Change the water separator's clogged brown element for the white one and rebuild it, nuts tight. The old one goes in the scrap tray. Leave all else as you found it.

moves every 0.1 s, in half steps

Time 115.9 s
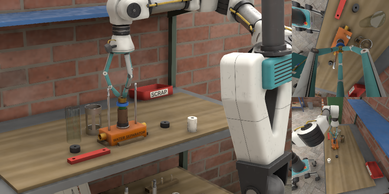C516 R477612647500600500456500590014t500487700i512507699m488507699e567534666

R501498498500658500500e501470487
R501498498500658500500
R501498498501654498500e500468485
R500498496500634500500
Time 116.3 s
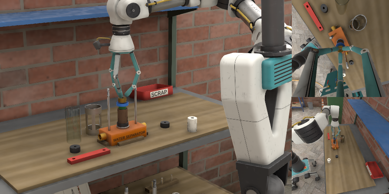C516 R477612647500600500540500592014t500487700i512507699m488507699e567529664

R500496496500608500500
R501498496500568500500
hold
R501498498
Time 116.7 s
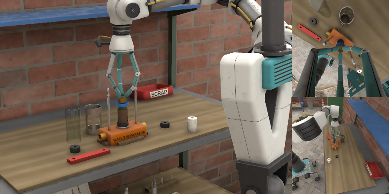C516 R477613647500600500572500570014t500487700i512507699m488507699e567526662

hold
hold
R500508496e498500499
R500518496500496500500
R500518496500476500500
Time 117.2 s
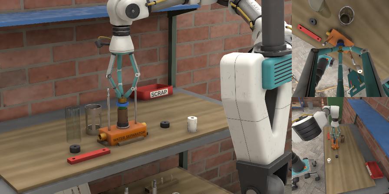C516 R477614647500600500572500570014t500487700i512507699m488507699e567526662

R501510498500448500500
R501508496500406500500
R501508498500374500500e502536518
R501508496500352500500i501499502m502500500e502538518
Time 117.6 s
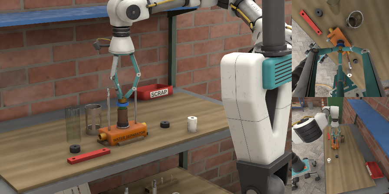C516 R477614647499600500538500592015t500487700i511508698m487506699e567529664

R501508496500344500500t500499500i501498502e500534515
R501508496500340500500m503501500e500536515
R501508496500340500500i502498502e499536514
R501508496500340500500e500538515
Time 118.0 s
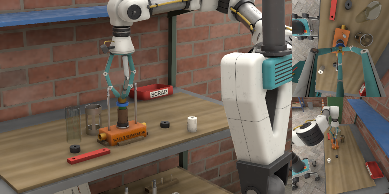C516 R477614647499600500454500589015t500486700i510507699m487506700e568534666

R501510496501340498500e499540514
R501510496501340498500t500501500i503499502m504501500e497536512
R501510496501338498500e497538512
R503510497501338498500e500534511
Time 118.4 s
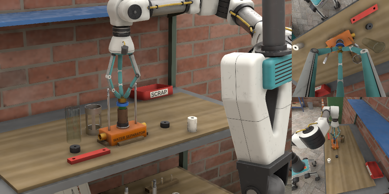C516 R477614647499600500402499521014t500486700i510506699m488507700e567538668

R503510497501340498500i504499502e498534510
R503510497501340498500m504501499e499530508
R503510497501340498500e499532508
R501510498500340500500e499530508
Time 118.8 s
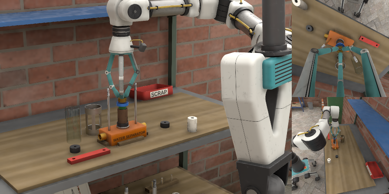C516 R477614647499600499422499438014t500486700i511506699m489507700e567542669

R503510499500340500500m503500499e499532508
R501510498502340501500i504500503
R501510498502340501500e500526506
R501510498502340501500i505501503e496526505
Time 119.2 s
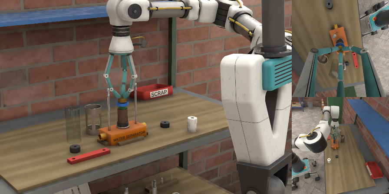C516 R477613647500600499498499400014t500486700i511506699m490508699e566546670

R501510498502340501500t500502499m501499499e498526506
R501510498502338501500t500501500m499499500e498528506
R500510500502338501500t500501500i505500502m498499501e498528506
R500510500500340500500m498500501e502524505
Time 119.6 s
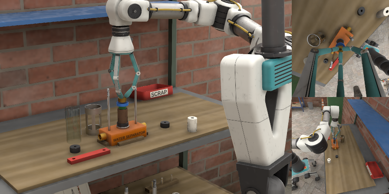C516 R477613647500600500576500435013t500487700i511508700m490507699e566549670

R501510498500344500500e502524505
R501510498500364500500t500499500m499500500e500522504
R501508498499390502500i505498502e502520505
R501500498499430502500m498500500e505512504
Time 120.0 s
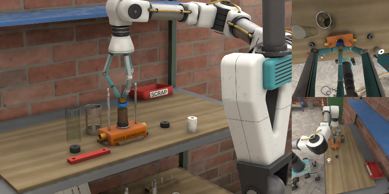C516 R477613647500600500600500508014t500487700i511508699m489506699e565552670

R501490498500468500500
R499488497500512500500
R499490497500548500500m500501500
R501494496500586500500i497501499m501500500e506490500
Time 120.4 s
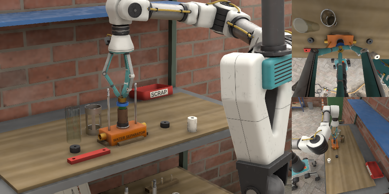C516 R477612647500600500599500512017t500486700i516506701m488507699e565551670

R501496498500614500500i496501498
R501498498500632500500e507480499
R501496498500638500500
R501498496500640500500
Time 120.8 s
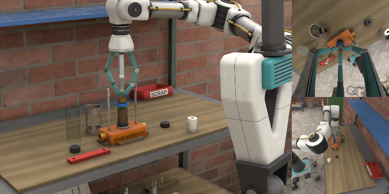C516 R477612647500600500586500448014t500486700i512507699m489507699e566548670

R501498496501640498500
R501498498501642498500
R499498497501642498500
R499498497500642500500e503478497
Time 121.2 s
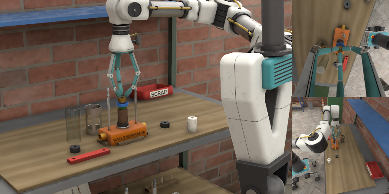C516 R477612647501600500524500403014t500486700i512507699m489507699e566547670

R500498496500640500500
R501498496500640500500e509470495
R501498496500640500500
R501498498500642500500
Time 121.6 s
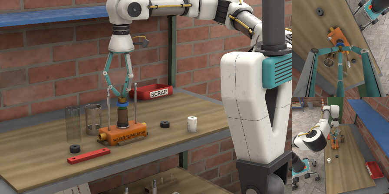C516 R477612647500600499448500414014t500486700i512507699m489507699e567543669

R501496498500642500500e502478494
R500498496498642499500
R500498496498638499500
R499498497500622500500e502482494
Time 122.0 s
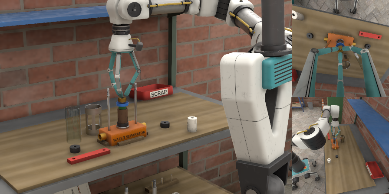C516 R477612647500600499403500476014t500486700i512507699m489507699e567539668

R501498498500600500500
R501496496500566500500
hold
hold
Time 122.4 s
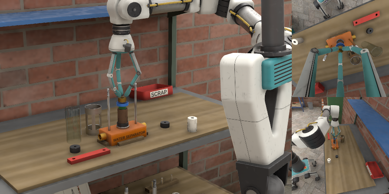C516 R477612647500600499402500521014t500486700i512507699m489507699e568537667

hold
hold
R501510498
R501518498500496500500
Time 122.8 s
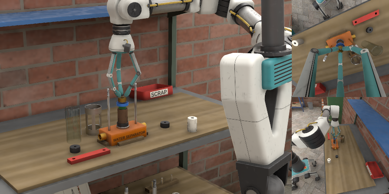C516 R477613647499600499403500522014t500486700i512507699m489507699e568537667

R501520498500474500500
R499510497500446500500
R501510496501406498500e498520506
R501510496500376500500m499502501e497524507
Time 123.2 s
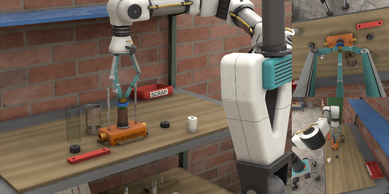C516 R477614647499600499400499491014t500487699i512507700m489505698e567539668

R501508496502354501500m499503502e499526508
R501508496502346501500e501528509
R501508498502342501500e498532510
R501508498500342500500m499504502e501530507
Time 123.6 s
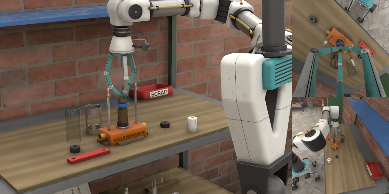C516 R477613647499600500441499420014t500486699i512507699m489505699e567542669

R501508498500340500500e501532509
R501508496500340500500e498526506
R501508496502340501500i499499500m498505502e498526506
R501508496502342501500i498499500m498505503e496526505
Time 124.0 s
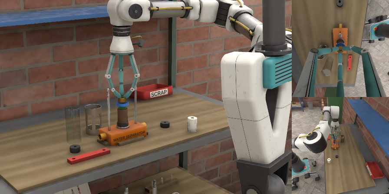C516 R477613647499600499524499403014t500487699i513507700m489505699e567546670

R501508496502342501500e496526505
R501510498502342501500m497506503e498528506
R501510496502342501500e496528505
R503510497502344501500e498528506
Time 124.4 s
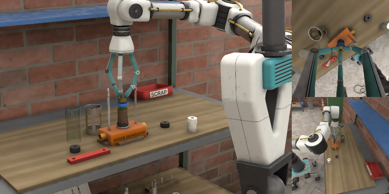C516 R477613647499600499590501456014t500487699i513508700m489506699e567549670

R503510497502364501500i497497499e499520504
R501508498501390498500m496506503
R501500498501430498500
R501490496t500497500i500498499m494507502
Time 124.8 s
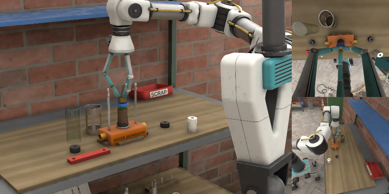C516 R477613647500600499599500512015t500486699i512507700m489507700e566551670

R501490496t500492500i506501499m488511502
R501490496t500489500i511505500m483511501
Rm493502499
Rt500496500i505504500m500497498
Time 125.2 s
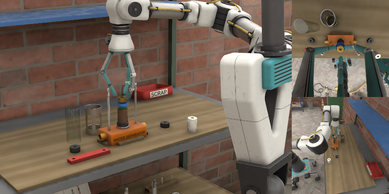C516 R477612647500600499599500515041t500475700i522511699m475516701e566550670

Ri501502500m503495498
Rm502497499
Rm501499500
R501500496
R501508496
R501518496
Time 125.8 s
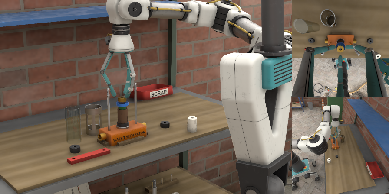C516 R477612647500600499599500515039t500474700i522513699m477513700e566551670

R501524498
R501522498t500503500i498499500m503499500
Rt500509500i493496500m507496500
Rt500511500i490494500m510494500
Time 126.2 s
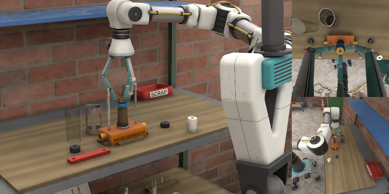C516 R477616647500600499599500515032t500479700i520511699m481511700e566553671

Rt500503499i496497499m505497499
Rt500508497i491495497m510494496
Rt500514494i483491493m518489492
Rt500516494i481490492m519488492
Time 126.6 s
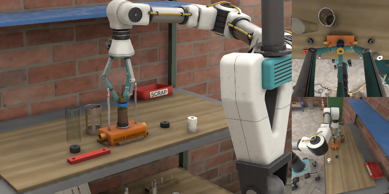C516 R477616647500600499599500515022t500482699i515509699m485509699e566553671

hold
Ri482490493
R501494496
R500492496
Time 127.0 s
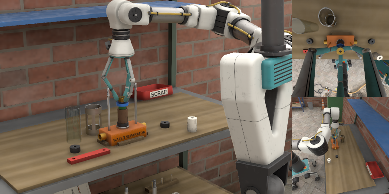C516 R477616647500600499599500515022t500483698i515508698m485509699e566553671

hold
hold
hold
R501496498t500514496m519487492
hold
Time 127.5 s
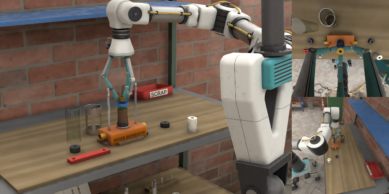C516 R477616647500600499599500515022t500483698i514509698m485509699e566552671

hold
hold
R501492496
R500488496
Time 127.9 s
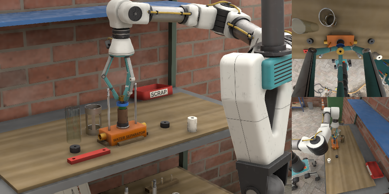C516 R477615647500600499599500515022t500483698i514509698m485509699e566552671

R500478496
R500472500500502500500
R498464516500510500500
R497460540500526500500i483489493m518486492
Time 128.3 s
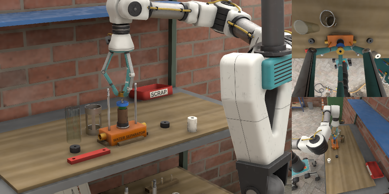C516 R477611648500600499599500512022t500483698i514509698m485509699e566551670

R494470569500560500500e511482500
R492486590500592500500
R492510600503616499500
R492532600503626499500
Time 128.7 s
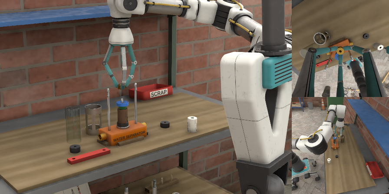C516 R476610663500600499593500464022t500483698i514508698m485509699e567549670

R493554594503628499500e500520504
R493568583503630499500e499524504
R493580571502630501500e496530505
R494590558502630501500e496538505
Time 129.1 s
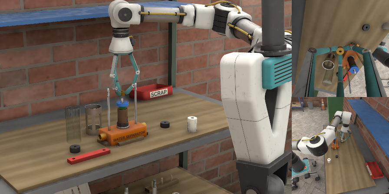C516 R475621677500600500546500411022t500483698i514508698m485509699e567552671

R497598544500630500500e496542505
R497604533500626500500e492544503
R500606522500610500500
R500606511502586501500
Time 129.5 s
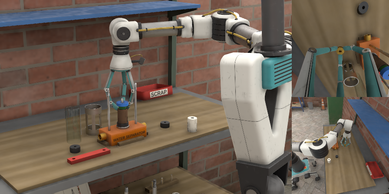C516 R474638682500600499480499402022t500483698i514508698m485509699e566559672

R500590504503554499500
R501566498
R499540497
R500524496
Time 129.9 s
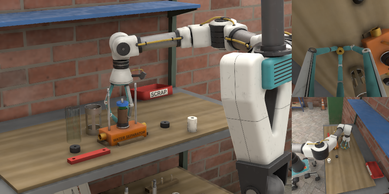C516 R474650683500600500463500407022t500483698i514508698m485509699e565565672

hold
R501504496t500511497i488492495m514489494
Rt500504499i496497498m505496498
Rt500499500i500501500m499500500
